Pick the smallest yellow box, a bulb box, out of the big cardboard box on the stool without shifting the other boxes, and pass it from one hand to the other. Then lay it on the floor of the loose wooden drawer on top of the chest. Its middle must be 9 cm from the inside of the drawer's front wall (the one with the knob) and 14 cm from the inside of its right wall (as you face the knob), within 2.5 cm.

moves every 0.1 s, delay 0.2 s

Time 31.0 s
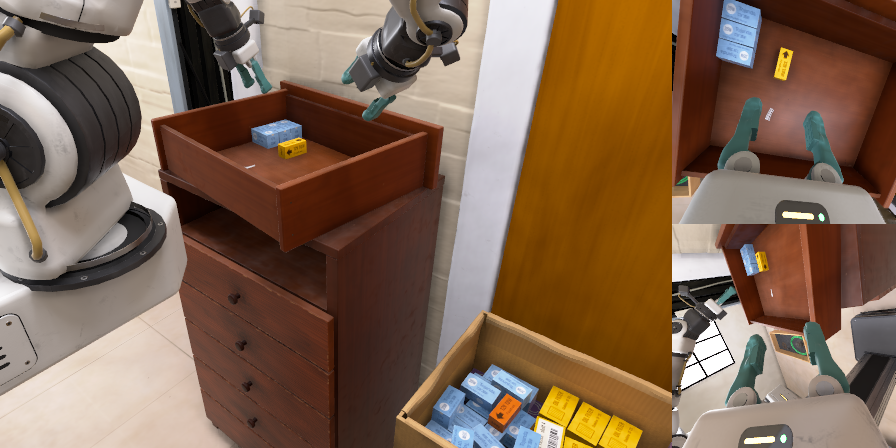C531 R507548419466565568549574454044e478469338 L459565500532590529568500426048e415481420

hold
hold
hold
hold
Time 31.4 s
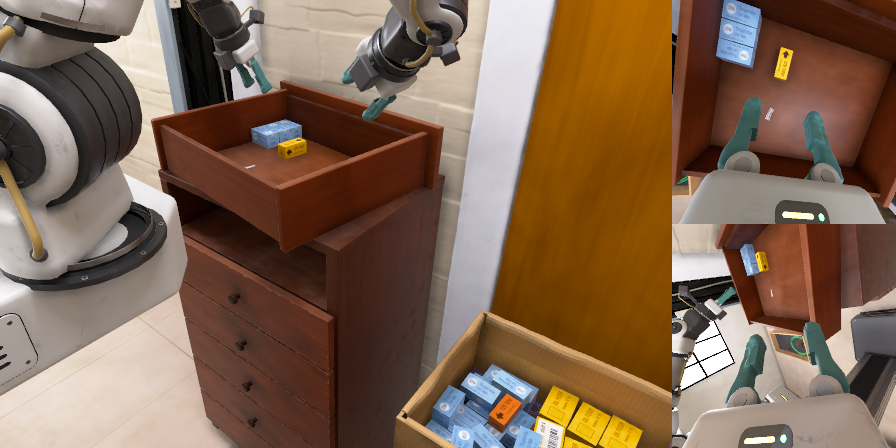C531 R507548419466565568549574454044e478469338 L459565500532590529568500426048e415481420

hold
hold
hold
hold
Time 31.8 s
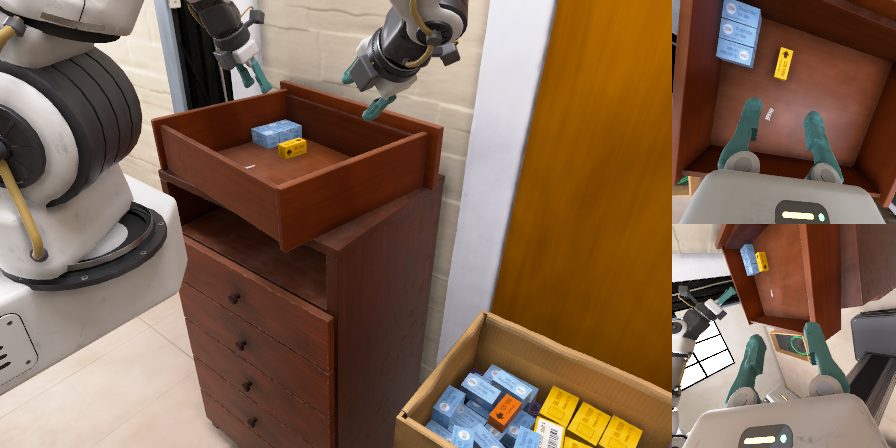C531 R507548419466565568549574454044e478469338 L459565500532590529568500426048e415481420

done
